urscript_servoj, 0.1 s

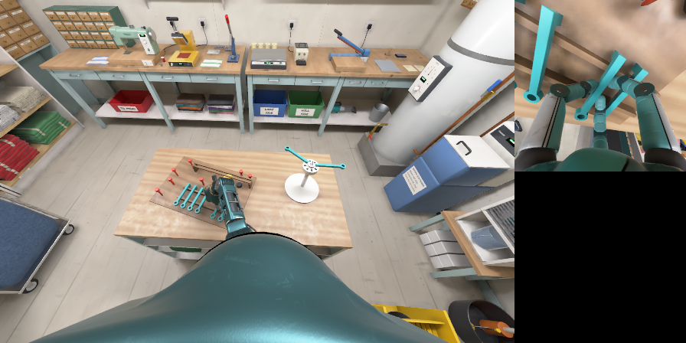R joints -22 20 65 35 -62 119, 477 224 836, 0 0 -100, -29 -96 0, 22, tips 0 -14 152, 19 11 153, -19 11 153. Torso joints 798. Base. Head 3 55. Camera 102 4 1682, 58 3 -82, 5 -100 0
servoj([-0.3905, 0.3483, 1.1416, 0.6041, -1.0848, 2.0734])
rq_move(217)
set_thumb([0.000, -0.014, 0.152])
set_index([0.019, 0.011, 0.153])
set_middle([-0.019, 0.011, 0.153])
set_torso([0.798])
set_base([0.000, 0.000, 0.0000])
set_head([0.0504, 0.9572])

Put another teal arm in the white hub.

servoj([-0.3823, 0.3362, 1.2323, 0.5865, -1.1545, 2.1140])
rq_move(243)
set_thumb([0.000, -0.009, 0.150])
set_index([0.016, 0.009, 0.152])
set_middle([-0.017, 0.010, 0.152])
set_base([0.000, 0.000, 0.0001])
set_head([0.0522, 0.9568])
